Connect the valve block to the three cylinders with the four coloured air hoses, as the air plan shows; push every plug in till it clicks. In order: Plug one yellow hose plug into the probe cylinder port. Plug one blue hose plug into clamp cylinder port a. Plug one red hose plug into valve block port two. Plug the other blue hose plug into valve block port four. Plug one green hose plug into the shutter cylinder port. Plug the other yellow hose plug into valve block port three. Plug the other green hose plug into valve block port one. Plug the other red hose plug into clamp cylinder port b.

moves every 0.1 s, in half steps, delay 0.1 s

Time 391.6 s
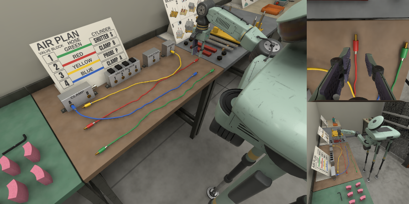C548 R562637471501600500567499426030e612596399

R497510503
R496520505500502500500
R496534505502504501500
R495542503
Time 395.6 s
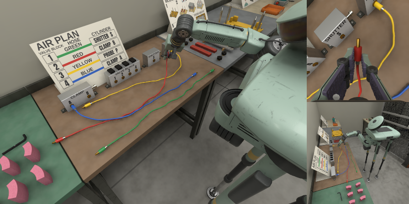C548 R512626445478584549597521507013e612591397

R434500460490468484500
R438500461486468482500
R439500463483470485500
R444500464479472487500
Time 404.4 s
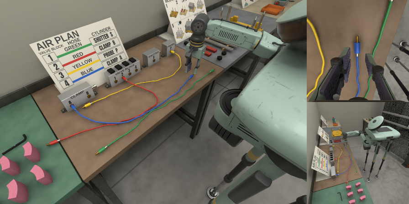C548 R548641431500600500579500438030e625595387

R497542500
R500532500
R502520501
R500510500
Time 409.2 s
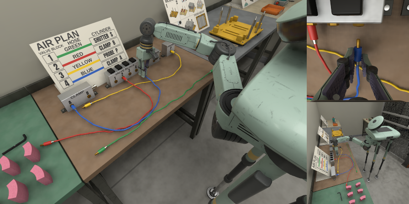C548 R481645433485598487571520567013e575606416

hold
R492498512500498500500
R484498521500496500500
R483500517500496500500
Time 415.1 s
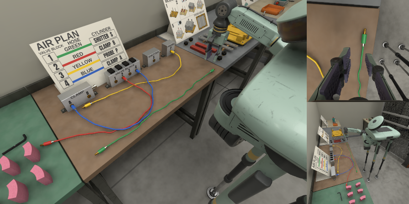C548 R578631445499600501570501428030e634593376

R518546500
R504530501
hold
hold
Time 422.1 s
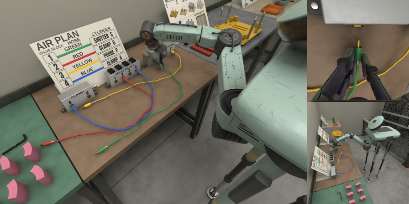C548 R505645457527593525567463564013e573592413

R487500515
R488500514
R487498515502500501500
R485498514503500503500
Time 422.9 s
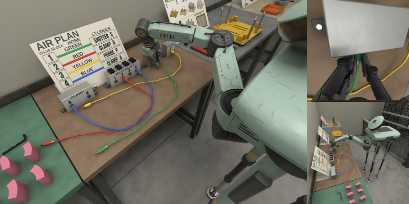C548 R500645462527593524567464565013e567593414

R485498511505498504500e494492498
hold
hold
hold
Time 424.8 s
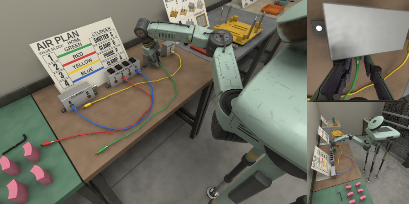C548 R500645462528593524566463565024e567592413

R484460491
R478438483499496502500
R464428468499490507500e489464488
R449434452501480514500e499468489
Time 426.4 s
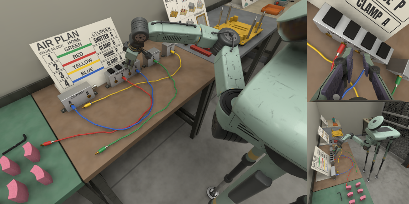C548 R461626426465586537525470592020e570591413

R439500436510466495500e446494501
R438500435508466488500e432486496
R441500437504468480500
R445500441500470476500
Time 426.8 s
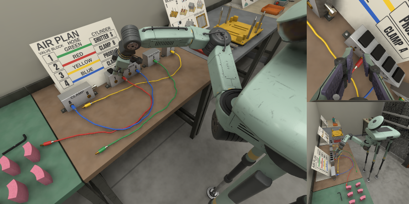C548 R448626412461586533499463593020e556588412

R448500444498472475500
R450500445498474475500e407502482
R450502442497476473500e399512478
R448502441493476472500
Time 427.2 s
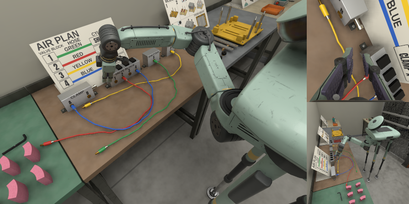C548 R437626400472593525473467591020e536589408

R444504437493474472500
R436506433493474475500
R436520436494476479500e409506446
R446540450496480486500e432506456
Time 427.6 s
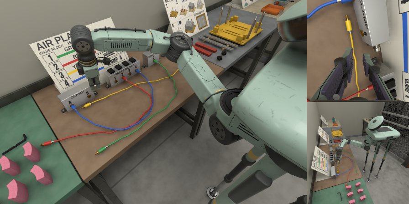C548 R424627386488598516451480585020e514590398

R464548471497486495500e463510478
R481544491
R495530503
R499512504
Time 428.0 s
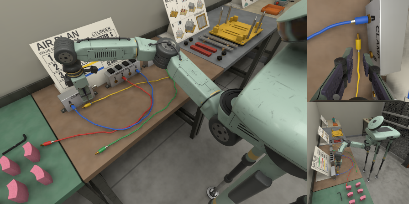C548 R417636381491599513443484581020e509592396

hold
hold
R500506500
R499514502500498500500
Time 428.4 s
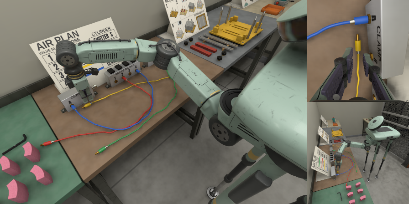C548 R417637381491599513444484581020e509593396

R497528503503496500500
R496536505503494500500
R496542507502494501500
R496540507
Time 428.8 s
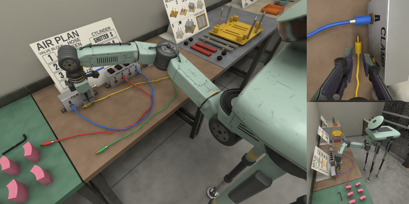C548 R416643382490599514441483579020e509597397

R496530505500498500500e500510503
R497520503
hold
hold
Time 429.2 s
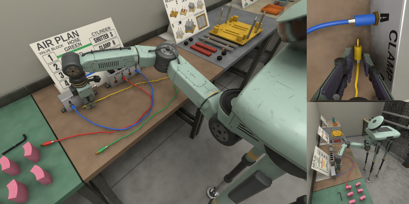C548 R416649383490599514440483578020e509598398

hold
R500500500500500500480
hold
hold
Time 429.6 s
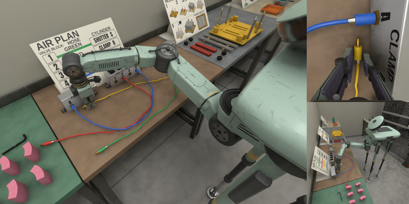C548 R416649383490599514440483578016e509598398

hold
hold
hold
hold
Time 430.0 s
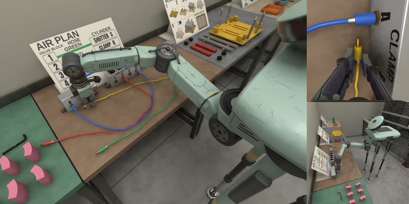C548 R416649383490599514440483578014e509598398

hold
R503486497
R504468495
R507442492499504502500
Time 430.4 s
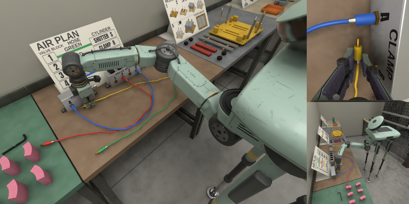C548 R416646382490599514440483578014e509597398

R511424494499510504500e511460494
R527424505501520508500e532456506
R541436520499528513500e551464521
R547458531500534516500
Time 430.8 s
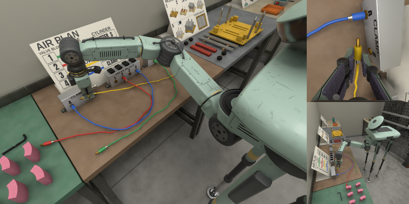C548 R422631383485598515452479585014e516589399

R549476538498536517500
R546490538498534517500
R545496540498532517500
R544498538497532516500e565498526
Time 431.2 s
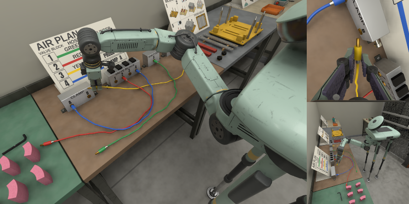C548 R432627391477595519478475594014e530588406

R544500538492534515500e565500523
R542500534488534514500e559506520
R542500534487534512500e556510518
R543500535485534508500e553510515
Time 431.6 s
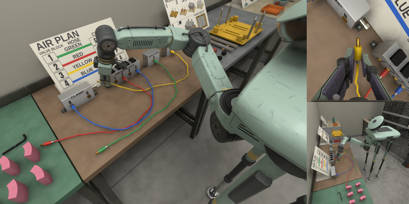C548 R441627399471594519506482598014e544589411

R540502533482532505500e545512513
R539500534480532501500
R540500533479532500500
R540500533477530499500
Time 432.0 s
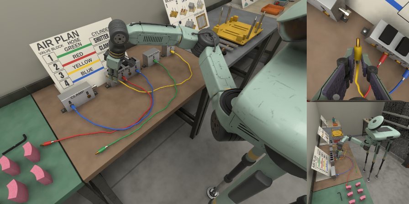C548 R450627406473595513530496595014e553592413

R540502533477530496500
R540502533475530492500e524506503
R542502534477528490500e523502501
R545502534477528490500e521508503
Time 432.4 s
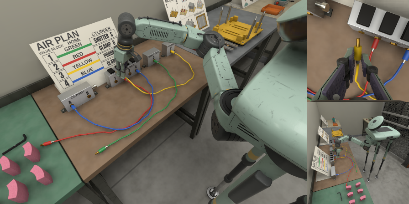C548 R459628413478598501550510586014e559594414

R548506537477528490500e524508503
R551516542478528489500
R551528542481528488500
R539552532488520492500
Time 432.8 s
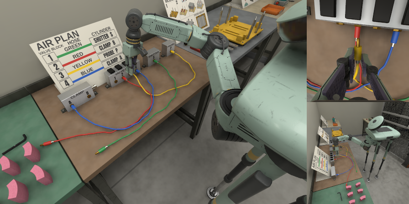C548 R470631422485598489568519571014e564597415

R525570520493510496500
R509564508e517530505
R503544503
R500520500
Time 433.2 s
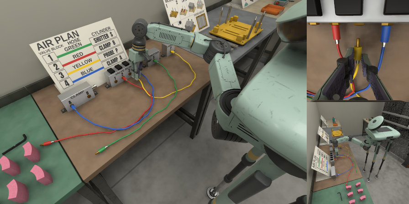C548 R473644425486598486572520567014e568603416

hold
hold
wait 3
R492498509502498501500
R484498518
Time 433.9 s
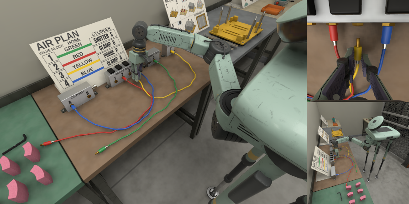C548 R473644425486598486571520567014e568604416

R483500517
R487500515
R488498514502500501500
R488498514
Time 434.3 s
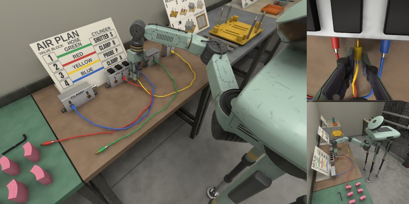C548 R469644428485598486571520568014e564604416

R487500515502500501500
R485498517503500503500
R484498518
R484498518505502504500
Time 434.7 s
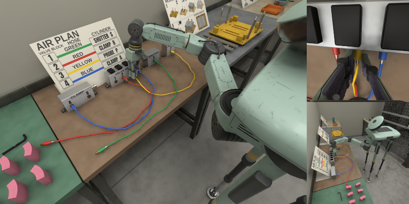C548 R467644431485598487570520568014e561604416

R484498518
R487498515503502505500
hold
hold
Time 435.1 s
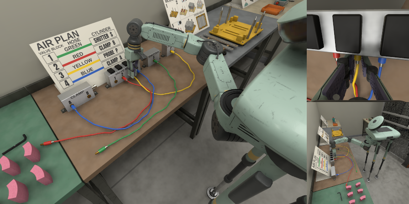C548 R466644432485598486570520568014e560605416

R493498508503502503500e504492498
R497500503502500501500e507492498
R501500498
R503500497500498500500
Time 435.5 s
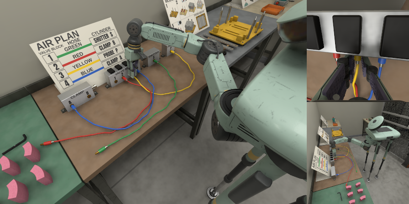C548 R466644432485598486570520568013e561604416

R504500495
hold
hold
R502500494497500497510
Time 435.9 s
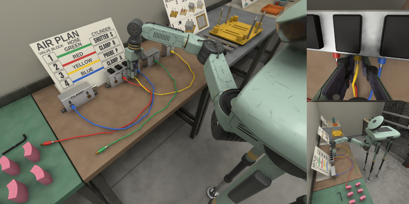C548 R466644432485598487570520569013e561604416

hold
R501500498
hold
R500492503502500501500
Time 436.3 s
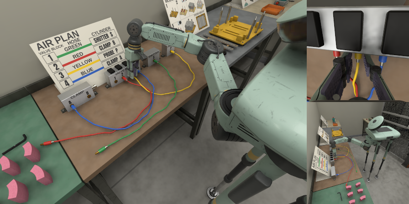C548 R467644431486598486570520568024e561604416

R500478506
R503456505502500501500
R507432501502498501500
R504428477502490507500e512466492
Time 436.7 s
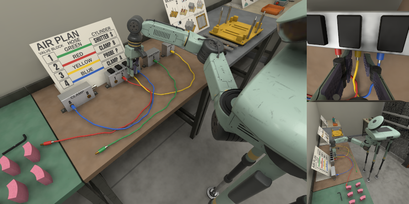C548 R467637432485598487570520569024e561600416

R495440439501480514500
R487462414503474518506
R481484406501474523500
R480496411502474525500e527528505
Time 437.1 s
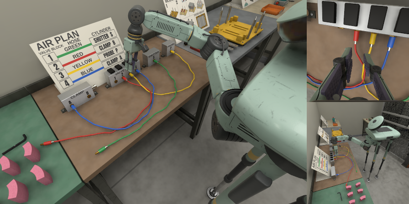C548 R466626418476596486556526579027e565599415

R483500419503472527500e524532506
R482500420503472527500e520532504
R482500423504472525500
R482500423509472524500
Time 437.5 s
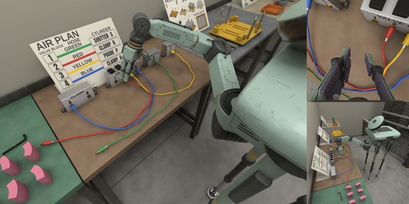C548 R462626401461590483534532589030e569605416

R484500422510472522500
R483502419513470519500
R482500418515468513500e477498501
R482500418517468507500
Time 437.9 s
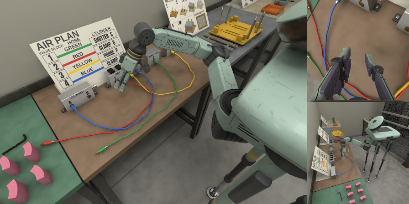C548 R458626384452586481509526596030e567608417

R484502422520470502500
R485502423521470494500
R485502426521472489500
R487500427520472486500e425448482
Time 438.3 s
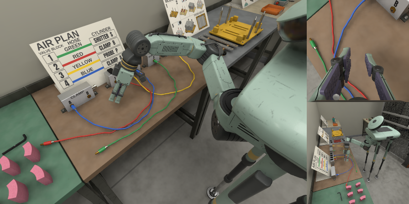C548 R455626367457589484487512599030e554601416

R487500430520472483500e420446475
R487500433517474480500e417452470
R487500430516474479500e413456463
R489500431516474479500e412462457
